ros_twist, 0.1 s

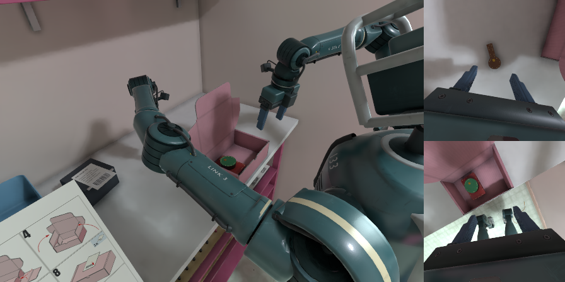R 377 -77 990, 18 0 -98, 0 -100 0, 80. L 644 183 887, 2 -11 -99, -99 -14 -1, 72. Base. Camera 1 439 1359, 64 -49 -58, -62 -78 -2

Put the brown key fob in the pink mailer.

right_twist: {linear: {x: 0.000, y: 0.000, z: 0.000}, angular: {x: 0.00, y: 0.00, z: 0.00}}
right_gripper: {position: 0.080}
left_twist: {linear: {x: 0.000, y: -0.004, z: -0.129}, angular: {x: 0.00, y: 0.00, z: 0.00}}
left_gripper: {position: 0.072}
cmd_vel: {linear: {x: 0.000, y: 0.000}, angular: {z: 0.00}}
